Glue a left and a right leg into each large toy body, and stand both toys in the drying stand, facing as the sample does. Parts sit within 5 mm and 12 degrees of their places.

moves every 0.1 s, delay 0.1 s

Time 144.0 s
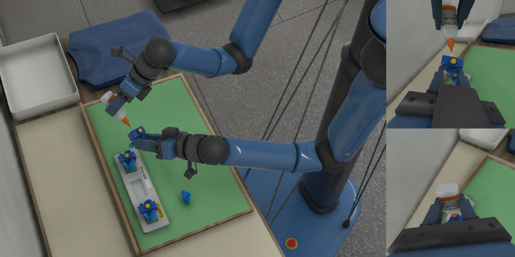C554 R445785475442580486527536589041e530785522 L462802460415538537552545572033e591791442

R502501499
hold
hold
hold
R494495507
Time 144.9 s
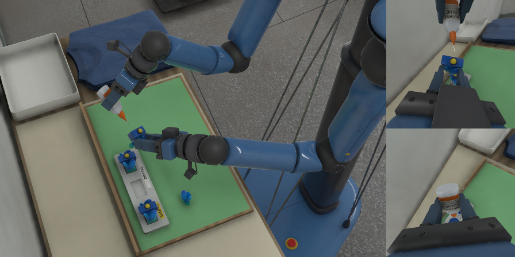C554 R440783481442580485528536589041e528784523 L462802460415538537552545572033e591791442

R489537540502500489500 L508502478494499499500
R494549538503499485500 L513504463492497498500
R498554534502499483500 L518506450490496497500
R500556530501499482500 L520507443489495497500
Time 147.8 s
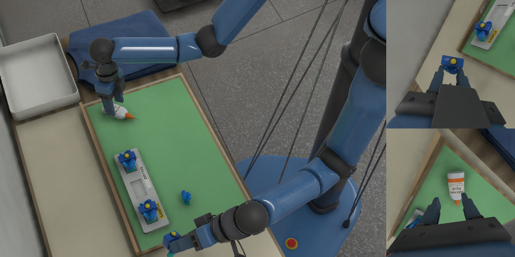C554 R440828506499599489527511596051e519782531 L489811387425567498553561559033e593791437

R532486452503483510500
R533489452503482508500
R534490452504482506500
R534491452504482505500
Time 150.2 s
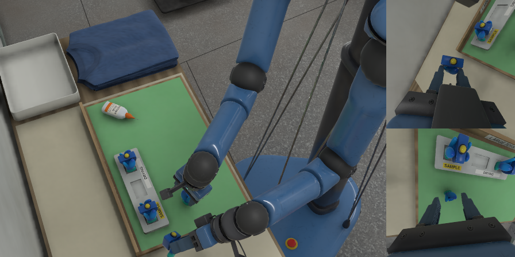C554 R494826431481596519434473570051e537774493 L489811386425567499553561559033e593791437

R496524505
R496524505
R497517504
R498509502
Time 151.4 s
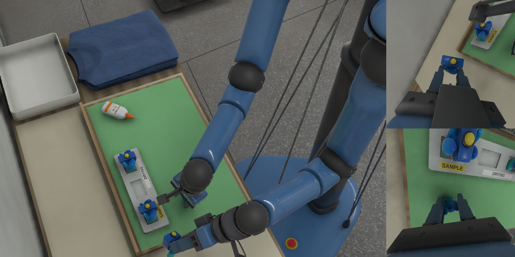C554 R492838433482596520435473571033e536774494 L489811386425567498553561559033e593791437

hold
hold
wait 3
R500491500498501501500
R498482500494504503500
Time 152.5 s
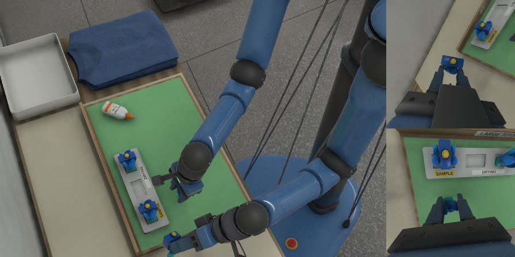C554 R487829434477597504454485588033e537780502 L489811387425566499553561559033e593791437

R465484507478542501500 L479501532498508499500
R465486506479543499500 L472501542498511499500
R465487505479543497500 L470500547498513499500
R465488503479543496500 L472500545498512499500
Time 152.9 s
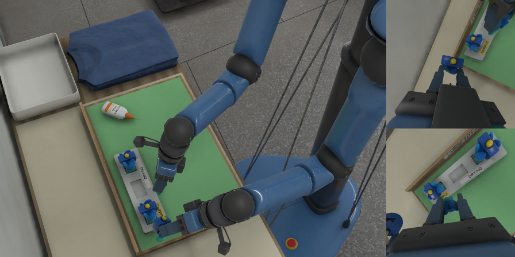C554 R473822437472595488515517597033e534781508 L480811400427568505560561551033e590790437

R469489500479542495500 L478500536498509499500
R475490495480539494500 L485499525499506500500
R487493488485527494500 L492499514500504500500
R500495483491515496500 L496499507
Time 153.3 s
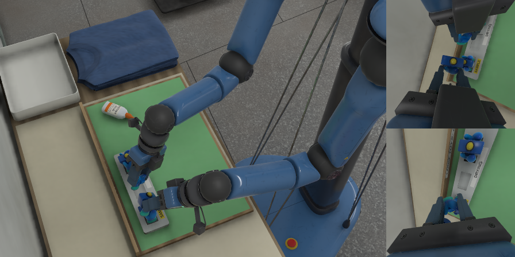C554 R459817437469592476570539560033e529780509 L470811416429569513568562540033e584790436

R506498486 L498500503500501500500
R505498491499502500500
R503499496 L500499501
R502500498
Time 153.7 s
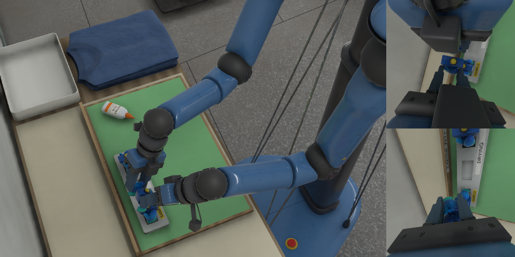C554 R460816431468591473579541546033e528779507 L469811417429569515569562539033e583789436

R501500499500499500500
hold
hold
hold
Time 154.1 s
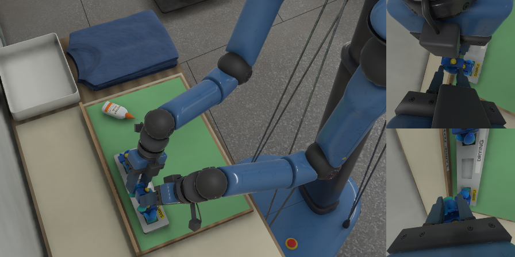C554 R460816430469591473579541547033e528779506 L469811418429569515568562539033e583789436

hold
R501500498499501500500
R502500494
R504500493499501500500
R504499494
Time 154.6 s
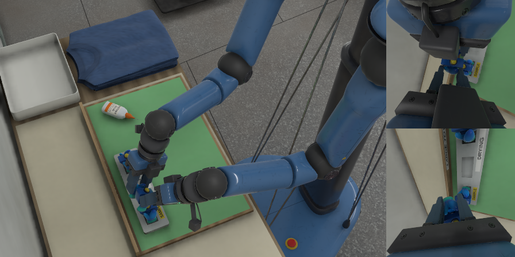C554 R461816429468591473579541546033e528778506 L469811418429569515568562539033e583789436

R503499496
R503498497
R503498497
R503498497
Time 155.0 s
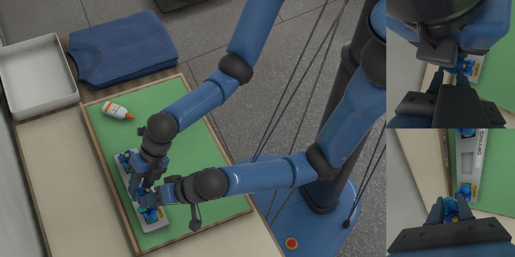C554 R462816427468591473579541545033e529778505 L469811417429569515569562539033e583789436

hold
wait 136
R502499499 L499500501
R501499500 L500500501500500500500
R500500500500500500500 L500500500
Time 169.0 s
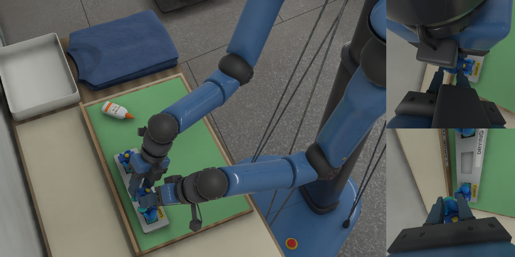C554 R462816427468591473579542545033e529778505 L469811417429569515569562539033e583789436

hold
R500500501
R499499502
hold
hold
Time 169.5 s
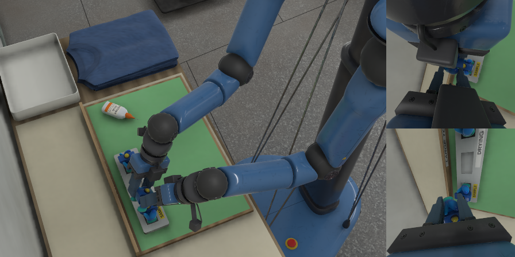C554 R462816427468591473579542545033e529778505 L469811417429569515569562539033e583789436

R500500502
hold
R500500501500500500517
hold
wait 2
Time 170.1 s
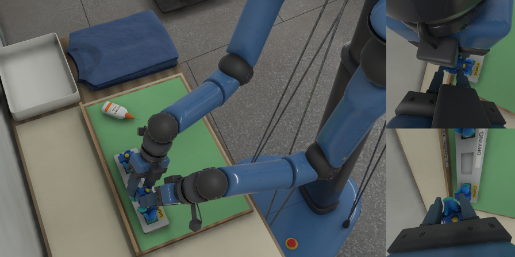C554 R462816427468591473579542545048e529778505 L469811417429569515569562539033e583789436

hold
hold
R499493508
R499486516
R498482521499501501500
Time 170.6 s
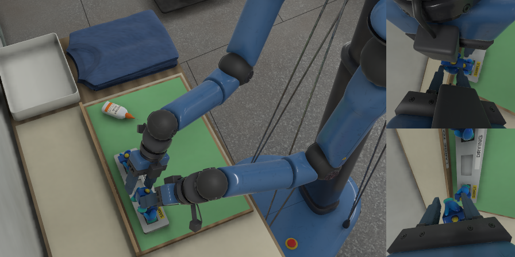C554 R461813431468591473579542545050e529779507 L469811417429569515569562539033e583789436

R498480527497503502500 L500498502
R502483538495506502500 L497493508503501498500
R504487549493509502500 L493489517507503495500
R507493555493512501500 L486498530513506486500
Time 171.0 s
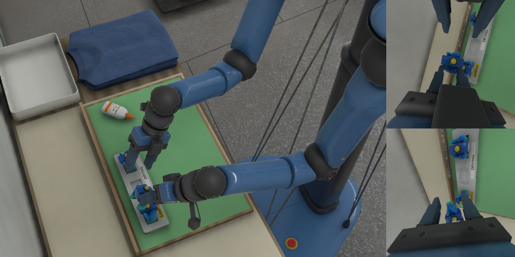C554 R461806444463588470581546537050e532783514 L468809419431570518570559540033e582789436

R509499557494513500500 L483511540517508477500
R509504556496514498500 L484522536517508473500
R510507555497514496500 L489529527515506472500
R511508554497514495500 L495528516511503475500
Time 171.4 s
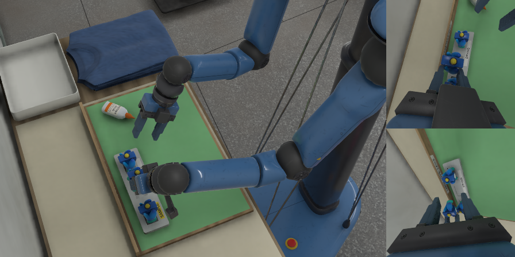C554 R465806469459586470587547516050e544789530 L461816434461582542589521541033e563782432

R512508552498515495500 L499523507507502481500
R510507542499513496500 L501516503503501490500
R508506528499510497500 L501510501501500497500
R504504514499506498500 L501506500
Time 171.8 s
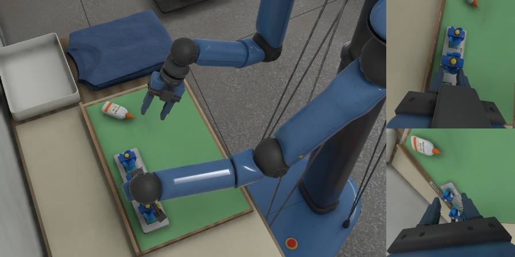C554 R470809490459588476591541495050e556791541 L460825438482584551592496540033e548773429

R501501504500502499500 L501503499
L500502499
hold
hold
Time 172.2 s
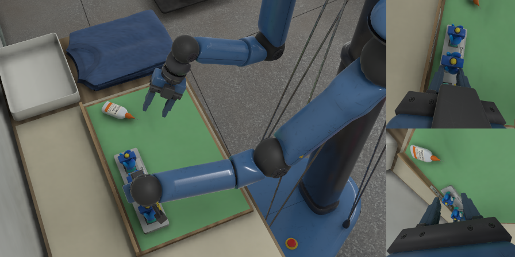C554 R470809491459588476591540494050e556791541 L460827438481584551592496540033e549773429

hold
hold
hold
hold
L501504501499500500500
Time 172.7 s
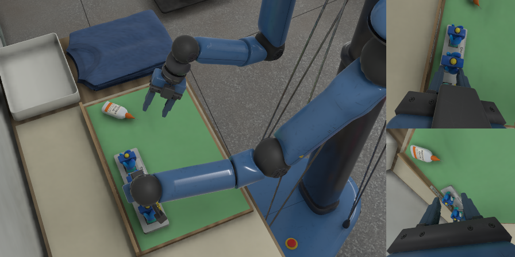C554 R470809491459588476591540494050e556791541 L461827438481584551592496540033e549773429

L501509501
L501511501499501500500
L500509500
L500506500
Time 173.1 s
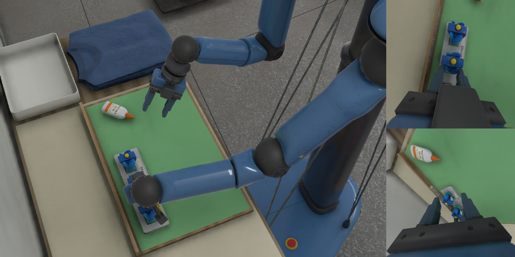C554 R470809491459588476591540494050e556791541 L461830438482585550592496539033e548773429

L500504500
L500502500
L500501500500500500517
hold
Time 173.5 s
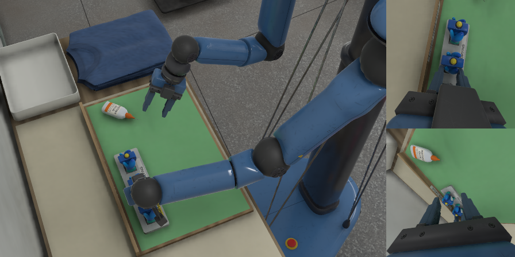C554 R470809491459588476591540494050e556791541 L461832438482585550592497539033e548773429

hold
hold
hold
hold
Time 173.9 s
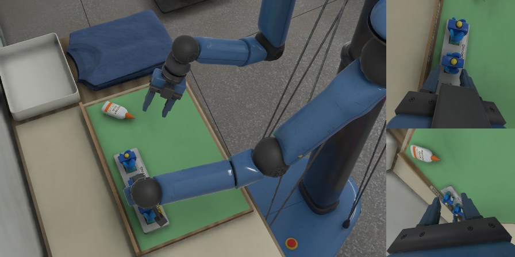C554 R470809491459588476591540494050e556791541 L461832438482585550592497539050e548773429

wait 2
L502491495
L504481490499500500508
L507474486497499505500
L511472483493498510500
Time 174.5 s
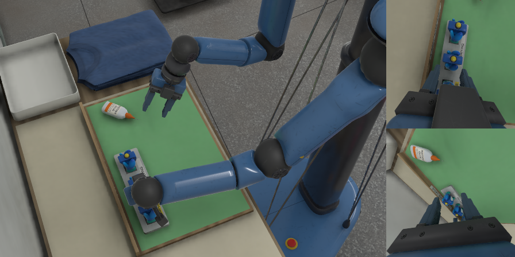C554 R470809491459588476591540494050e556791541 L462827435481585549592498540050e549774428

L520475481488497513500
L529478481485497514500
L537480480483496513500
L545483477480494510500
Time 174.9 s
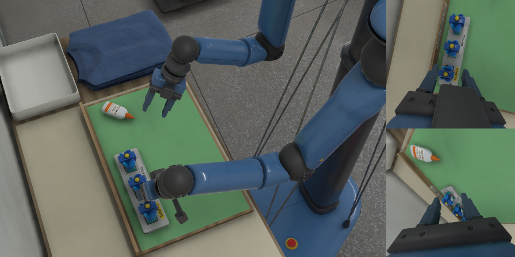C554 R470809491459588476591540494050e556791541 L472816427462587531588523541058e565783432

L552486476479493507500
L554489477479492503500
L550492479481493501500
L538495485485495499500
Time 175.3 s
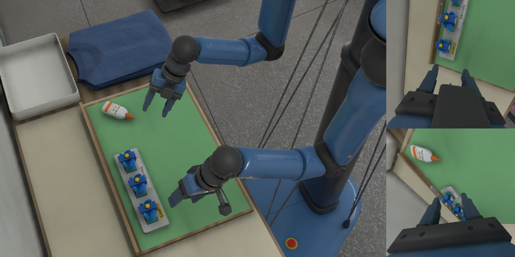C554 R470809491459588476591540494050e556791541 L494810417453589499581543540058e589790439

L524498490490497498500
L510500495495498499500
hold
hold
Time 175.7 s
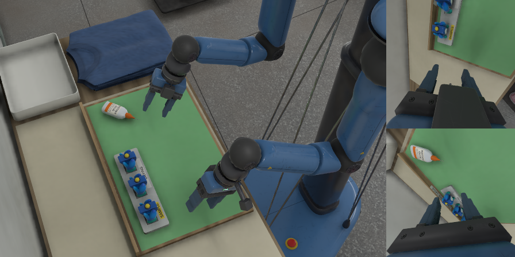C554 R470809491459588476591540494050e556791541 L503809414455588486580547538058e599791442

hold
hold
hold
hold
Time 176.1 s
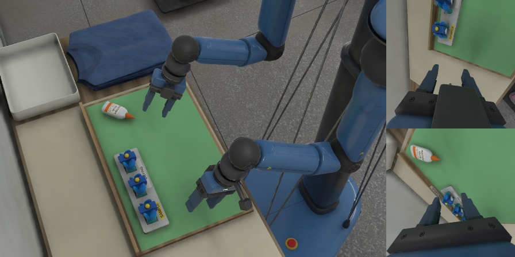C554 R470809491459588476591540494050e556791541 L503809414455588486580547538058e599791442

hold
hold
hold
hold
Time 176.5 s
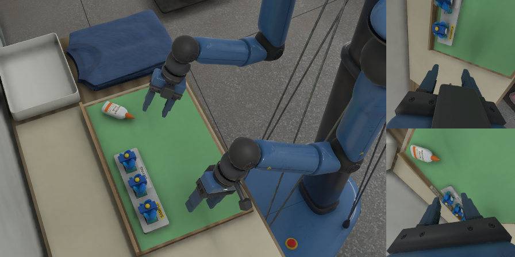C554 R470809491459588476591540494050e556791541 L503809414455588486580547538058e599791442

hold
hold
hold
hold
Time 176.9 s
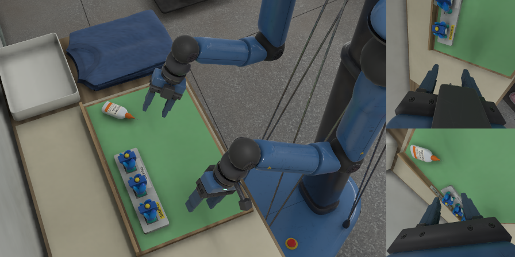C554 R470809491459588476591540494050e556791541 L503809414455588486580547538058e599791442

done
